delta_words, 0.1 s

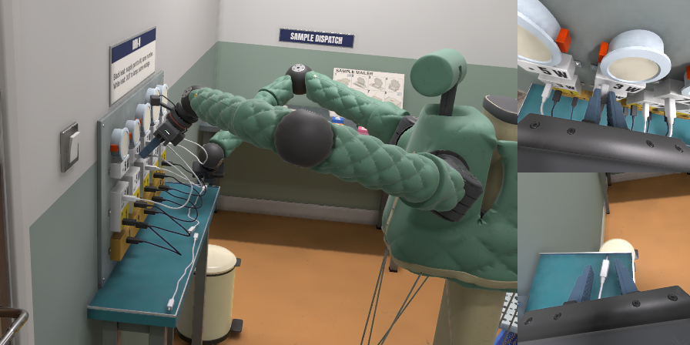R -134 798 2156, -11 71 70, 99 0 16, 37. L -270 527 1611, -66 75 4, 6 0 100, 12. Base. Camera 1591, 3 33 94, 100 -8 0

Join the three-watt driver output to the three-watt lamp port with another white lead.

R left 3 down 21 away 7 tipaway 0 L left 2 down 4 tipleft 1 close 12 B500500500
